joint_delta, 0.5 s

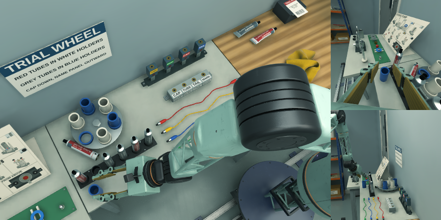R joints -60 57 113 -5 -44 1, 493 847 1027, 35 73 -59, 90 -43 0, 57. Torso joints 333. Base. Camera 263 751 2099, 31 -24 -92, -53 -85 4

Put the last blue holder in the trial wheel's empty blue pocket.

R500544464499494500500 B500500500
